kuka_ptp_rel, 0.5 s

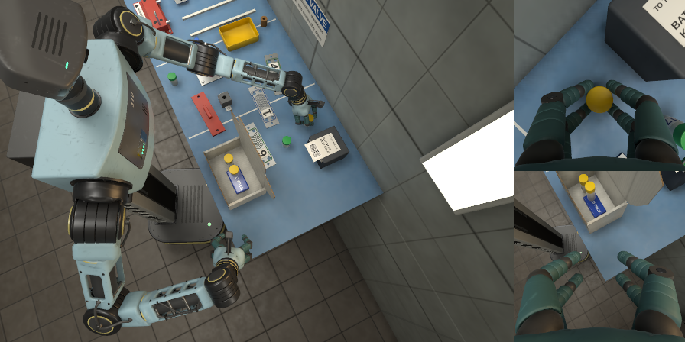R joints -21 44 19 127 79 -96 25, 332 -274 221, 5 50 -87, 100 -9 0, 49, tips 19 -33 131, 19 32 131, -19 33 131, -19 -33 131. L joints 35 15 -29 53 33 -56 77, 623 211 42, 39 -16 -91, -39 -92 -1, 16, tips 19 17 131, 19 -15 132, -19 -17 131, -19 17 131. Torso joints 894. Base. Camera 403 -325 1180, 1 28 -96, 100 -3 0

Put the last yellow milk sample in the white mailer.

R: PTP_REL {A1 -0.10, A2 -0.04, A3 0.09, A4 0.09, A5 0.00, A6 0.00, A7 -0.01}
R: GRIP(50.0)
L: PTP_REL {A1 -1.58, A2 2.50, A3 0.69, A4 8.56, A5 -0.35, A6 -5.61, A7 2.82}
L: GRIP(0.0)
L: SET_thumb({thumb_x 0.0, thumb_y -5.2, thumb_z -0.7})
L: SET_index({index_x 0.0, index_y 3.6, index_z -1.2})
L: SET_middle({middle_x 0.0, middle_y 7.3, middle_z -1.8})
L: SET_ring({ring_x 0.0, ring_y -3.4, ring_z -1.3})
